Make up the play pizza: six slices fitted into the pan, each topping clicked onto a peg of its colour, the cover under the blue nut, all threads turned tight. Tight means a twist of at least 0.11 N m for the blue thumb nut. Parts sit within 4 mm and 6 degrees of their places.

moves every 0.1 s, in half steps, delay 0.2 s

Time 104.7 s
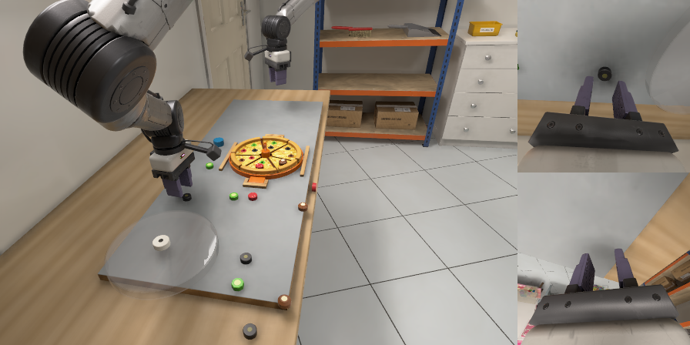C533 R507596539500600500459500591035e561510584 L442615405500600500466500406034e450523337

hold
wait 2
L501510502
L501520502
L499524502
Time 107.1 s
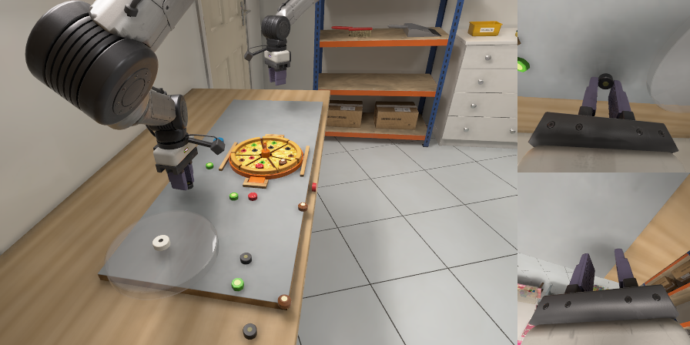C533 R506596538500600500459500591035e561510584 L447608409500600500471500404021e451524337

L606498581500472500500
L608502582500470500500
L606500581500470500500e540572570
L606500581500470500500e546570574
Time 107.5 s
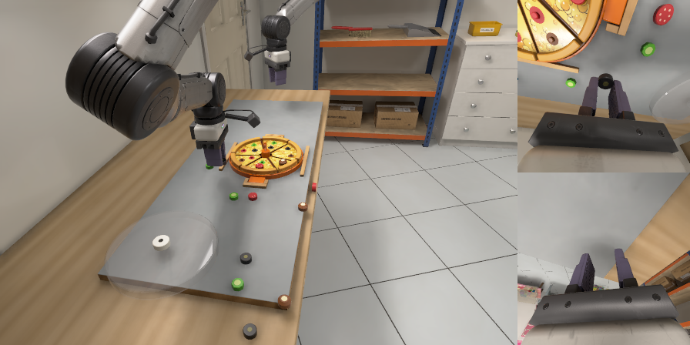C533 R507596539500600500459500591035e561510584 L466606423500600500488500401021e453532344

L605500579500470500500e554568576
L606502576500472500500e561564578
L601508573502478499500
L590516568502484499500
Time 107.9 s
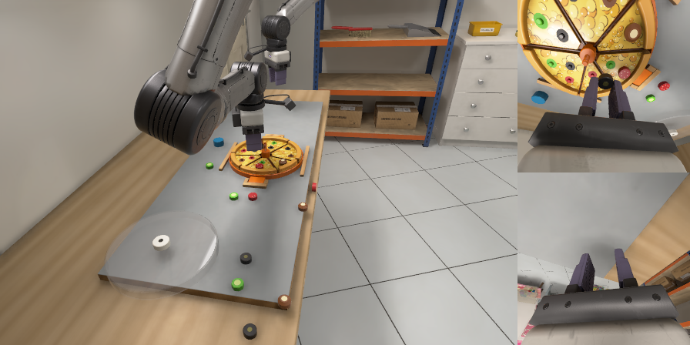C533 R507596539501600500459500591035e561510584 L489606440500600500510500401021e464548360

L560526545
L529530523500498500500
L508520506
hold
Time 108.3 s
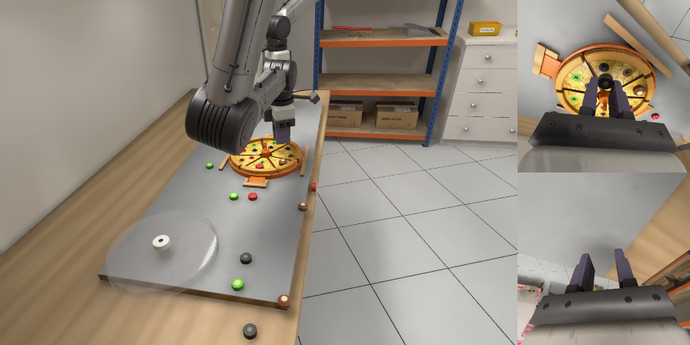C533 R507596539500600500459500591035e561510584 L506611452500600500520500402021e478558375

hold
hold
hold
hold
hold
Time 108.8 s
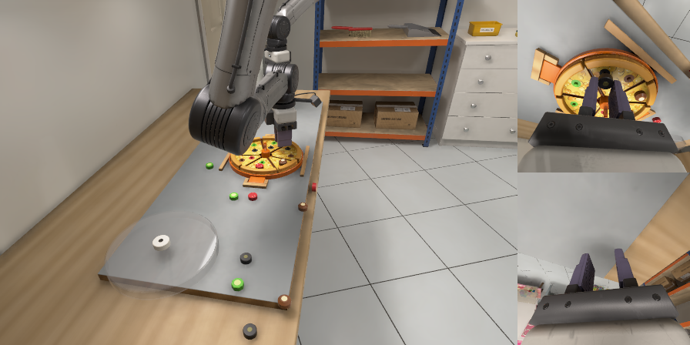C533 R507596539500600500459500591035e561510584 L506612452500600500520500402021e479558375

L498506501
L498514501
L498516501e495500504
L500514500
L498512501
L500512500
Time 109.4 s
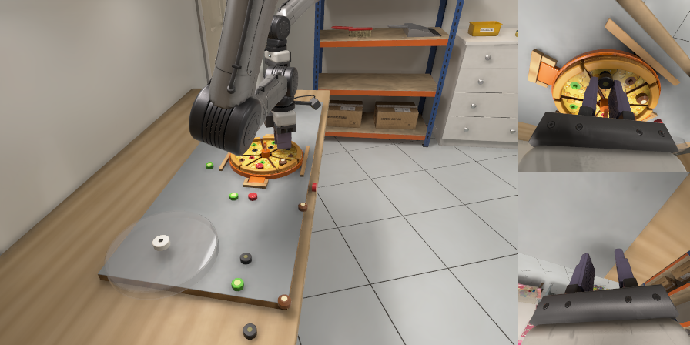C533 R507596539500600500459500591035e561510584 L506614452500600500520500402021e478558376

L500514500
L500514500
hold
hold
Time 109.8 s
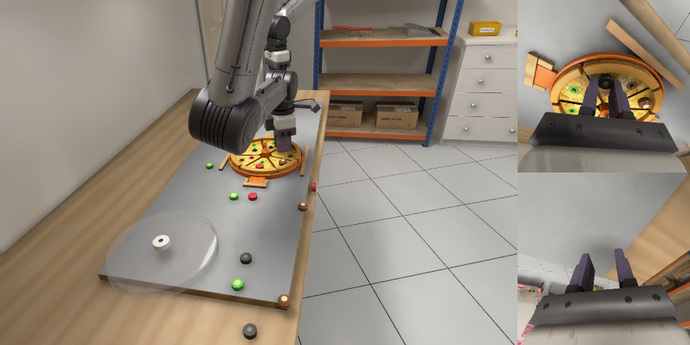C533 R507596538500600500459500591035e561510584 L506616452500600500520500402021e478558376

L499506498
L499502498498500501510
L499502498498500501505
hold
hold
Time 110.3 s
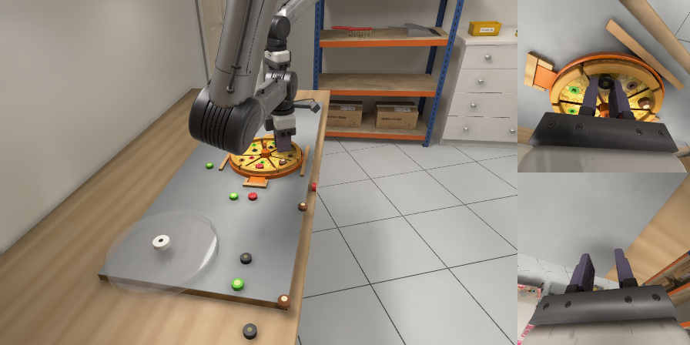C533 R507596539500600500459500591035e561510584 L506616452501600500520500402021e478559376

hold
hold
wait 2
L500484500
L500468494500500500509
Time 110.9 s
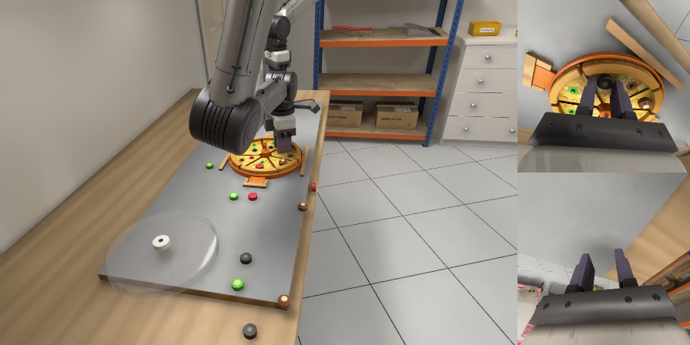C533 R507596539500600500459500591035e561510584 L505617452500600500520500402026e479558376

L504466462500502500500e488488464
L508474423500506500500e485480431
L510486393500512500500e488472406
L510496381500516500500e489462395
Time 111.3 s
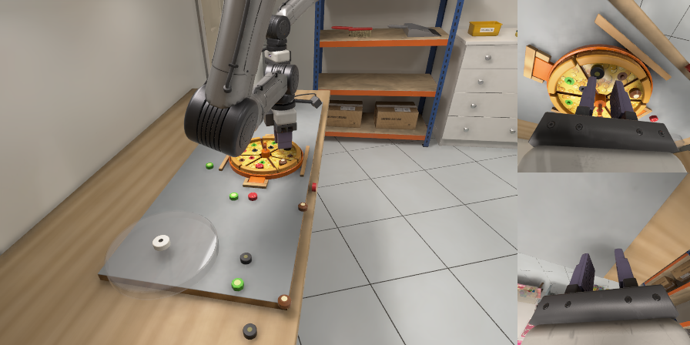C533 R507596539500600500459500591035e561510584 L506610444500600500518500402034e476556368

L512500378500518500500e491452394
L512500378500518500500e494446396
L511500376500518500500e497440399
L510500379500516500500e500434402
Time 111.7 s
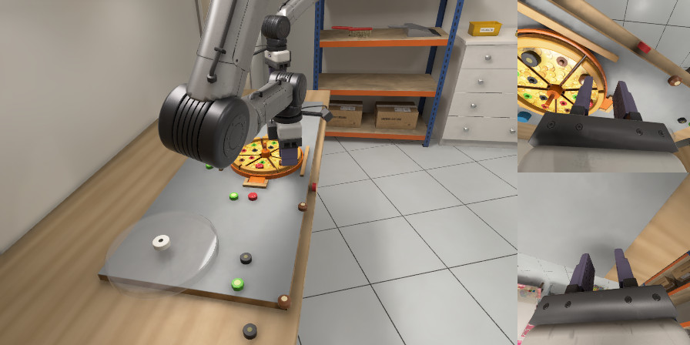C533 R507596539500600500459500591035e561510584 L508609418500600500505500400035e474546346

L509504383500514500500e504432412
L509510398500510500500e507438428
L508520433500506500500
L504526470
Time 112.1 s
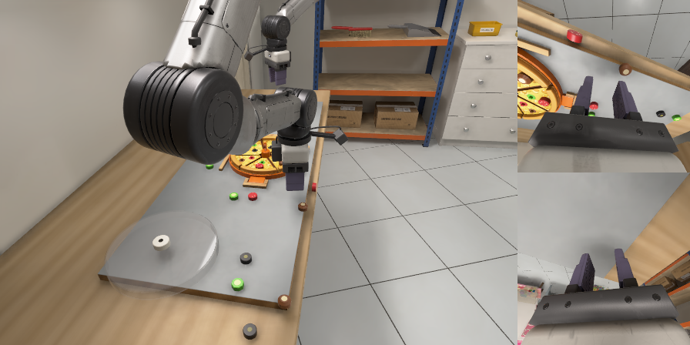C533 R507596538500600500459500591035e561510584 L510610396500600500495500400035e474536330

L500520494500502500500
hold
hold
hold
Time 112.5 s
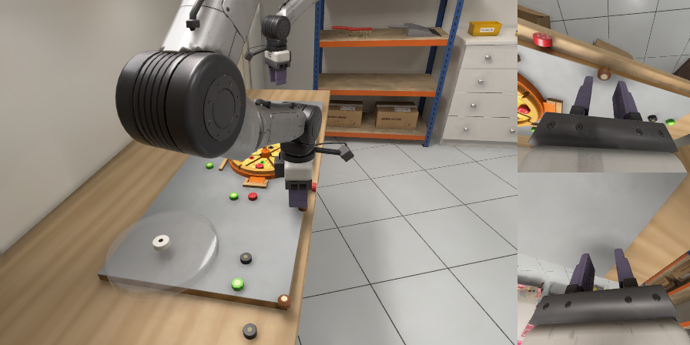C533 R507596539500600500459500591035e561510584 L510614390500600500493500400035e475531325

hold
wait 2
L500510500
L501522502
L501528504
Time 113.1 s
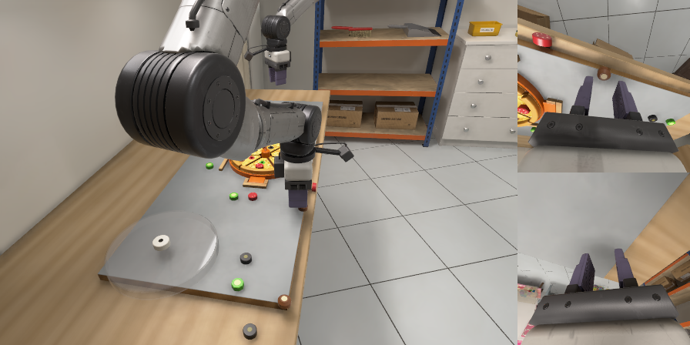C533 R507596539500600500459500591035e561510584 L510614390500600500493500400035e475531325

L499526502
L498516501
L500504500
hold
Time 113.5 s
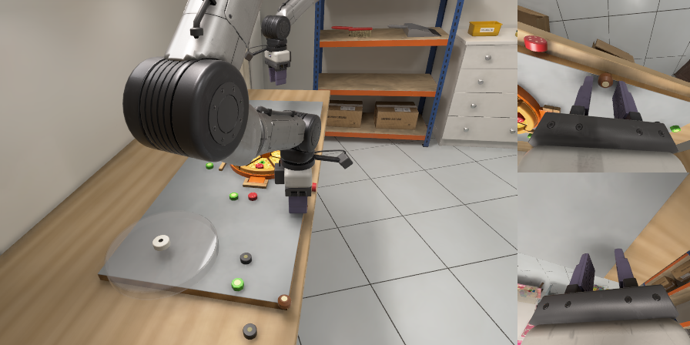C533 R507596539500600500459500591035e561510584 L510619390500600500493500400035e476533327

L502500499500500500478
L500500500
hold
hold
hold
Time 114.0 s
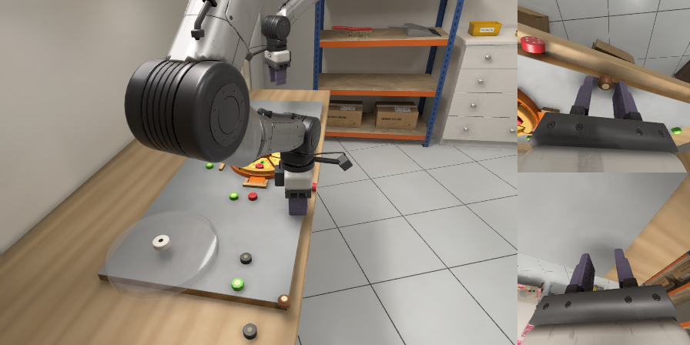C533 R507596539500600500459500591035e561510584 L510620390500600500493500400026e476534327

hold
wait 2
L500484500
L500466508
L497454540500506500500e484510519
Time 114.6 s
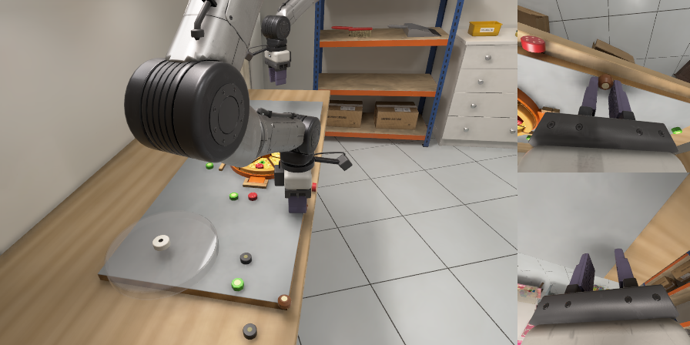C533 R507596539500600500459500591035e561510584 L510620390500600500493500400021e476534327

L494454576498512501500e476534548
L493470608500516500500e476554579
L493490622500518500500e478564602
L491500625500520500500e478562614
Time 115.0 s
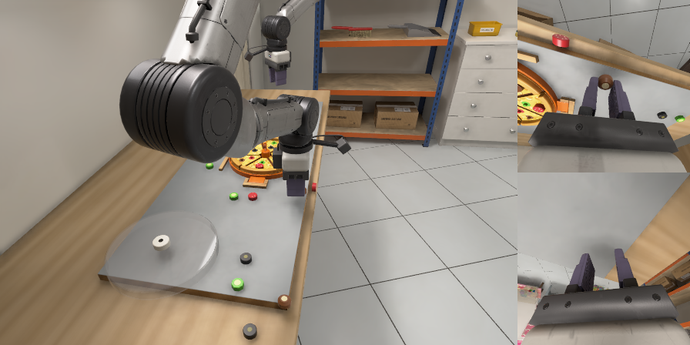C533 R507596538500600500459500591035e561510584 L510611398500600500489500401021e474536331

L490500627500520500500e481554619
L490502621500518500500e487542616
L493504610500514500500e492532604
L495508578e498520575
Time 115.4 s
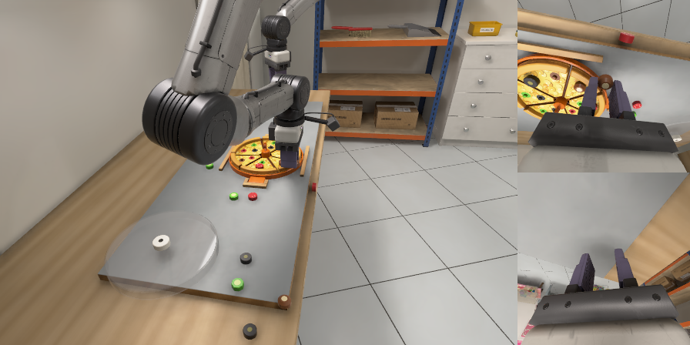C533 R507596539500600500459500591035e561510584 L508610428500600500473500404021e469551361

L496510547e500512546
L499508519
hold
hold
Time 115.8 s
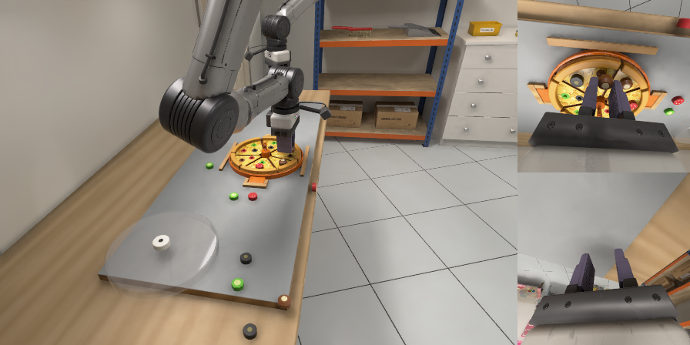C533 R507596539500600500459500591035e561510584 L507612443500600500469500405021e469554372

hold
L499500498500502500500
hold
hold
hold
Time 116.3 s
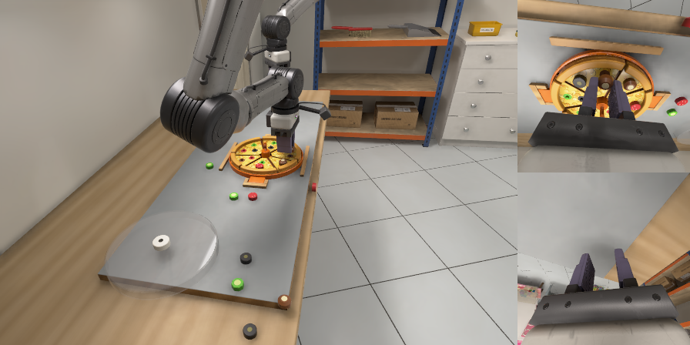C533 R507596539500600500459500591035e561510584 L507612443500600500468500405021e469554372

L500506500
L498512501
L499514502
L501514502
L500514500
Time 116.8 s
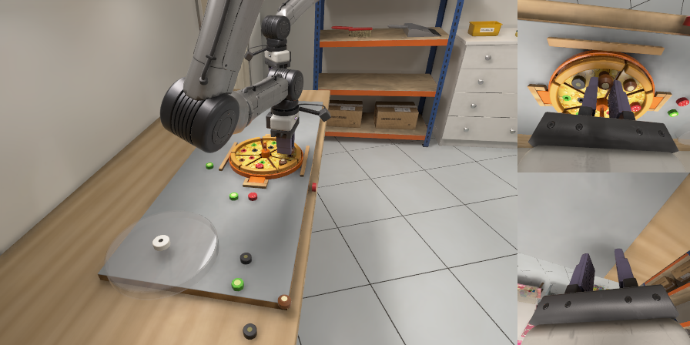C533 R507596539500600500459500591035e561510584 L507614443500600500468500405021e469554372

L499514498
L500512500
L500512500
hold
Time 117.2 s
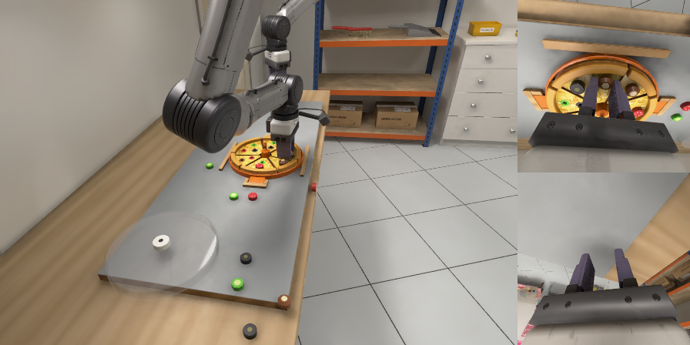C533 R507596539500600500459500591035e561510584 L507616443500600500468500405021e470554372

hold
L500506500
L500502500500498500510
L500500500500498500505
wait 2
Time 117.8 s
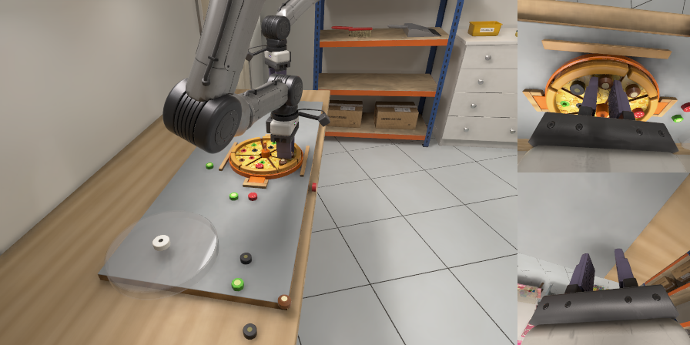C533 R507596539500600500459500591035e561510584 L507616443500600500468500405021e470554372

hold
hold
hold
hold
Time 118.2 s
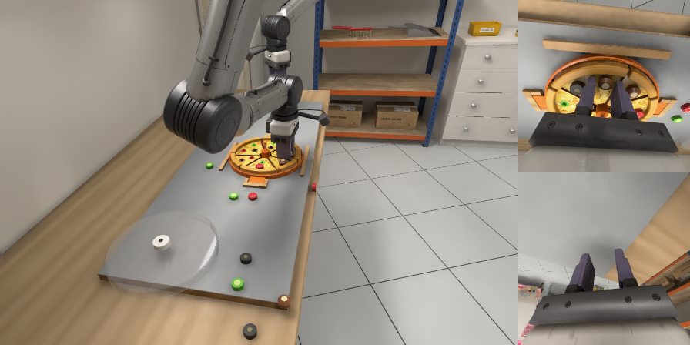C533 R507596539500600500459500591035e561510584 L507616443500600500469500405026e470555372

L500484500
L496468493500502500508
L470466467500510500500e466476468
L442474435500518500500e444454441
L423486411501528502500e436438420
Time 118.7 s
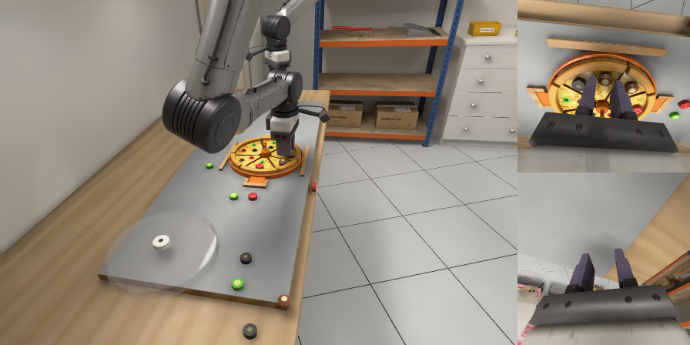C533 R507596539500600500459500591035e561510584 L507613443500600500468500405026e469554371

L419496404500536500500e440428413
L417500403500540500500e447420415
L415500403500540500500e457416419
L420504408498534501500e469420426
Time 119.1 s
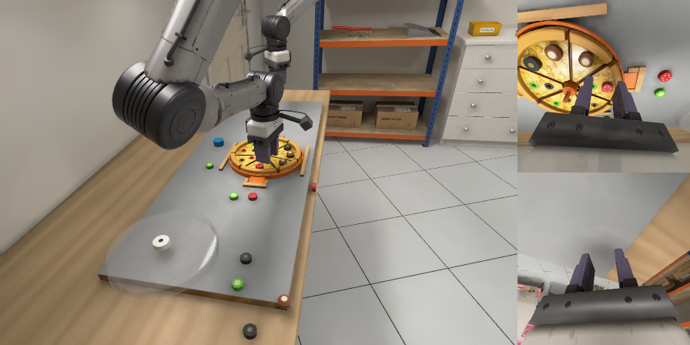C533 R507596538500600500459500591035e561510584 L490609424500600500447500415034e454537351

L431510417498526501500e483432438
L454522446500516500500
L478530475
L496522495500502500500
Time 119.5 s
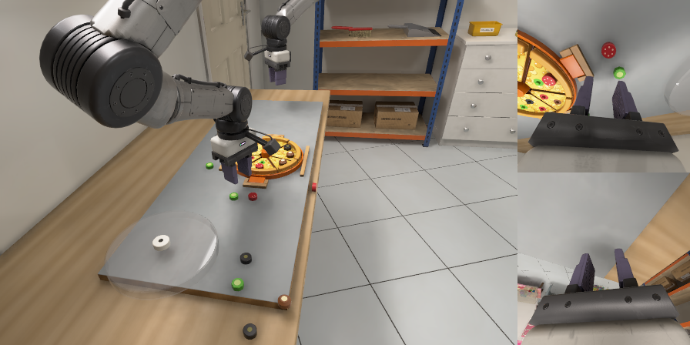C533 R507596538500600500459500591035e561510584 L474611405500600500429500430034e449523339

hold
hold
hold
hold
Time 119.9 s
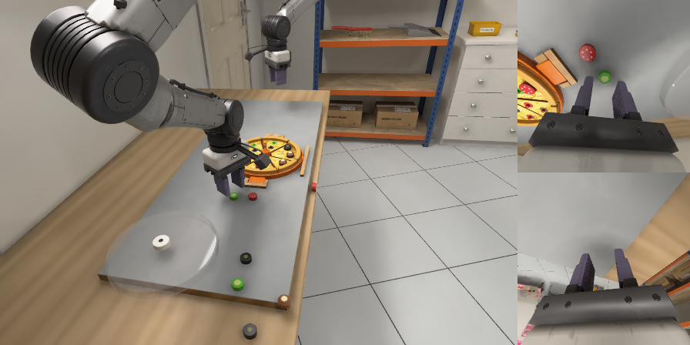C533 R507596539500600500459500591035e561510584 L472615404500600500428500431034e450524339

hold
hold
L500512500
L501522502
L501524502
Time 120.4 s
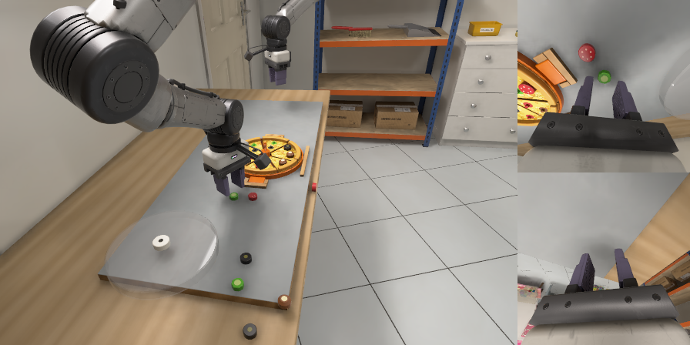C533 R507596539500600500459500591035e561510584 L472615404500600500428500431034e450524339

L498522501
L500514500
L500506500
hold
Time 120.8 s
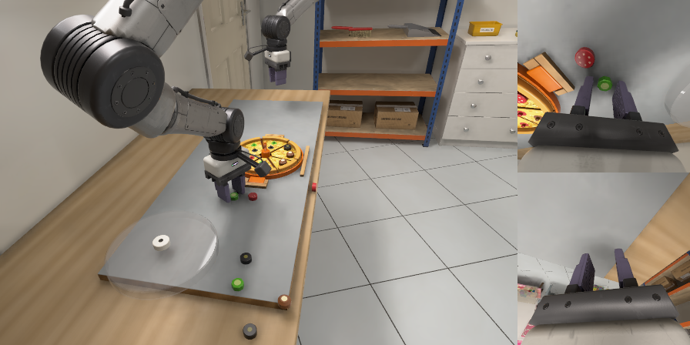C533 R507596539500600500459500591035e561510584 L472620404500600500428500431034e451527341

L500500500500500500478
hold
hold
hold
hold
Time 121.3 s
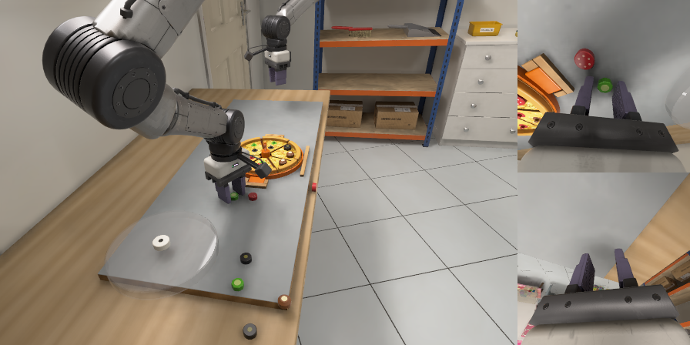C533 R507596539500600500459500591035e561510584 L472620404500600500428500431024e451527341

hold
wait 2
L500486500500502500500
L502470506500508500500
L513456525500526500500e476490517
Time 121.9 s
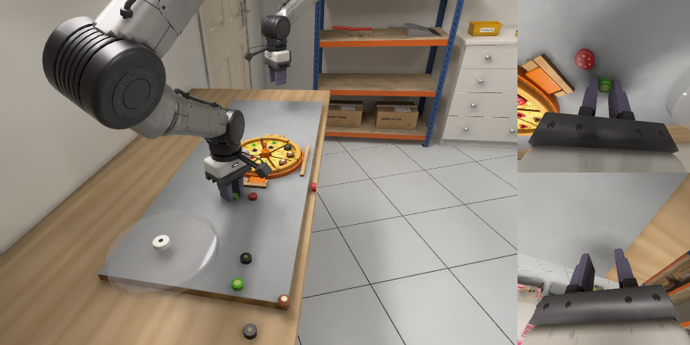C533 R507596539500600500459500591035e561510584 L472620404500600500428500431021e451526340

L526452549500548500500
L535468567500566500500
L539486572499574498500
L541496574500576500500e461520606
